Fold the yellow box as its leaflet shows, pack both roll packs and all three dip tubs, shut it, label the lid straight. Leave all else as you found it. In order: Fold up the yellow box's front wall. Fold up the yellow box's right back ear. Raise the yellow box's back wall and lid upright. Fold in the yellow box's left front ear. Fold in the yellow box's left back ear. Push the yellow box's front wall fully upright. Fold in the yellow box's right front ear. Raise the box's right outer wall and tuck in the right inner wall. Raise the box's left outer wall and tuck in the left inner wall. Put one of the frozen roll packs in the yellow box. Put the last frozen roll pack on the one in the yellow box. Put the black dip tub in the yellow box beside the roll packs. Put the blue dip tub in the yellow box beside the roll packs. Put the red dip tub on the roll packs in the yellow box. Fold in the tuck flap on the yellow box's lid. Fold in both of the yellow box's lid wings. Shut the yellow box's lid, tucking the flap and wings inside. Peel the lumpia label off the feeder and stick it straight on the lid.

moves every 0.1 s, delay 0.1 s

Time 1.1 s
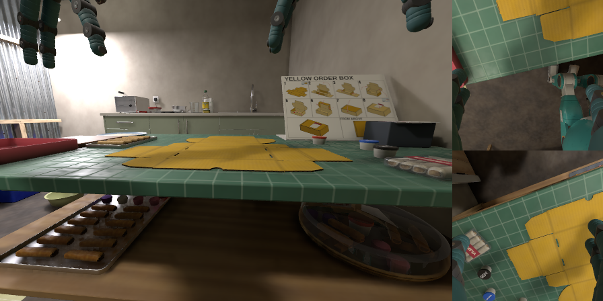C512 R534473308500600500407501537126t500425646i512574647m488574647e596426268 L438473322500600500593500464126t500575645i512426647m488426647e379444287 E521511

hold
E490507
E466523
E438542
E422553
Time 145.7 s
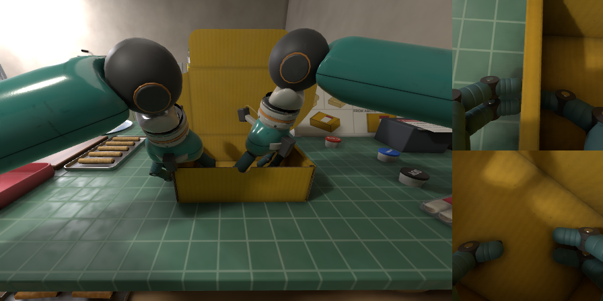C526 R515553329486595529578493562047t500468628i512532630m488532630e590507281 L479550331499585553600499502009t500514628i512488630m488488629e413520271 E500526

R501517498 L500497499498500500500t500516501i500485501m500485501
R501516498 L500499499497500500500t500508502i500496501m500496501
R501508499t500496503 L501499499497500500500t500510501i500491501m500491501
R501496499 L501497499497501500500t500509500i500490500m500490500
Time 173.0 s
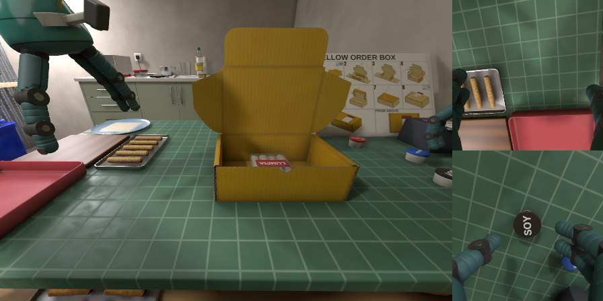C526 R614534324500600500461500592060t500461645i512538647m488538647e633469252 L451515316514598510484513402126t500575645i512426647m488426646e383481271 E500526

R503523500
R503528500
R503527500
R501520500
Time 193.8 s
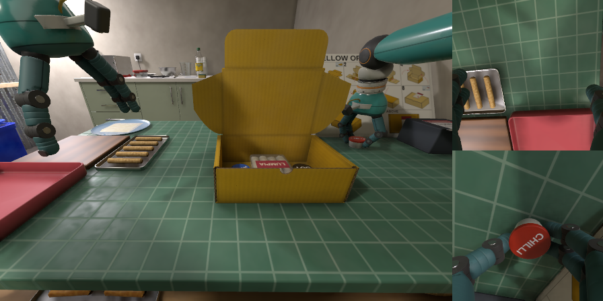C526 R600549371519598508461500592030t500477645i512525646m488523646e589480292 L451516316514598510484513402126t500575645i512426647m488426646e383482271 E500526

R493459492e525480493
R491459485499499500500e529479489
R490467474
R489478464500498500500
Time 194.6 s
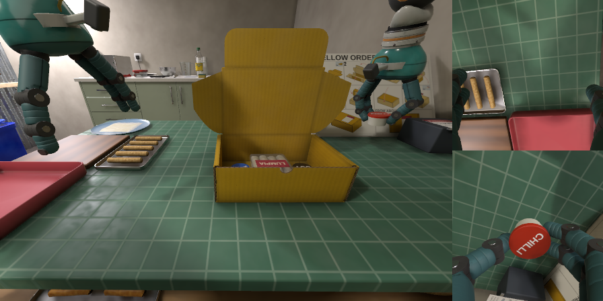C526 R591525346519598510457499590030t500477645i512525646m488523646e618469274 L451515316514598510484513402126t500575645i512426647m488426646e383481271 E500526

R466496462499498500500
R456497474499498501500
R447500484498498501500
R441501492
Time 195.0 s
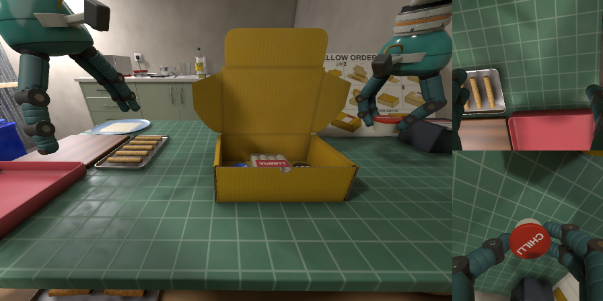C526 R574523331519598511453499588030t500477645i512525646m488523646e617469276 L451515316514598510484513402126t500575645i512426647m488426646e383481271 E500526

R438502496499498500500
R438501497e461501529
R439501496500498501500e459493527
R440501496e457495524
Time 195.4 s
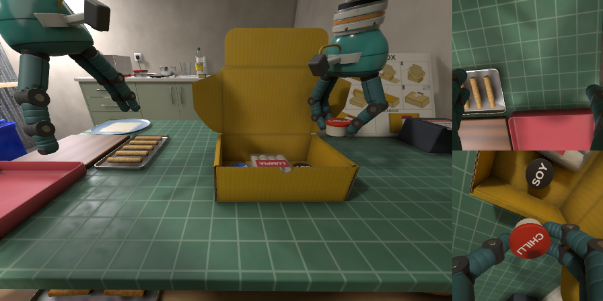C526 R547523329519598510451500587030t500477645i512525646m488523646e599471289 L451515316514598510484513402126t500575645i512426647m488426646e383481271 E500526

R448502496500499500500e460493520
R458501497500499500500e467492515
R473500498500499501500e478496509
R488500500
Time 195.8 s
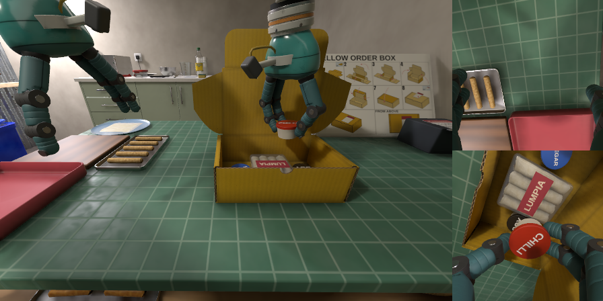C526 R526524327518598510450500586030t500477645i512525646m488523646e585468295 L451515316514598510484512402126t500575645i512426647m488426646e383481271 E500526

hold
R501500500
hold
R500504500
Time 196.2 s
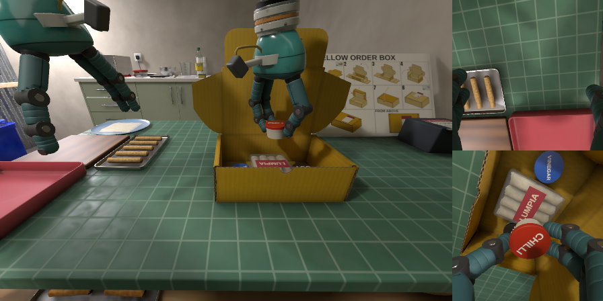C526 R525524327518598511449500586030t500477645i512525646m488523646e584468296 L451515316514598510484513402126t500575645i512426647m488426646e383481271 E500526

R500512500
R500520500
R500526500
R500525501
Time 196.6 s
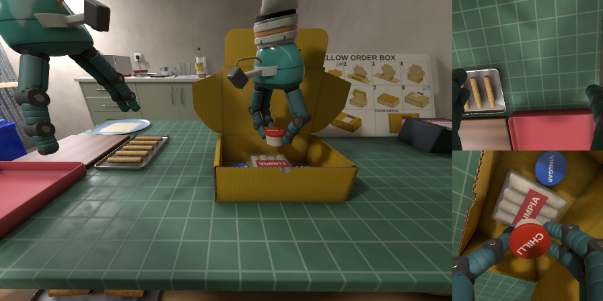C526 R524530327518598511449500586030t500477645i512525646m488523646e584473295 L451515316514598510484513402126t500575645i512426647m488426646e383481271 E500526

R500519500
R500513500 L501499501500500499500
R500509500t500513496i500487496 L502498502500500497500
R500505500t500507498i500493498m500494498 L505495505500499494500t500490500i500508499m500509500
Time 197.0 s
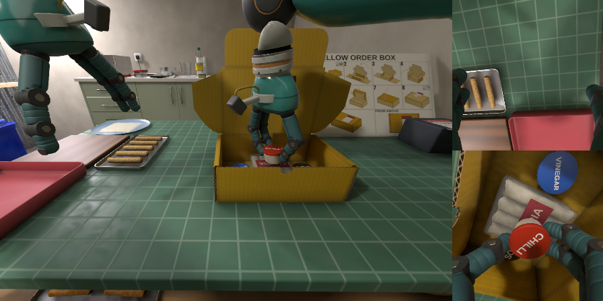C526 R525538327518598510449500586030t500477645i512525646m488523646e584476295 L452515316515598510484513402126t500575645i512426647m488426646e383481271 E500526

R500502500t500501500i500500501m500499500 L510492510500498489500t500487500i500512499m500512500
R500493500t500499500i500502500m500502500 L518486518501497480500t500487500i500511500m500512500
R500479500t500498500i500503500m500503500 L528478528501495469500t500491500i500511500m500511500
R503466500t500500499i500500499m500501500 L534472534501494462500t500494500i500512500m500511500
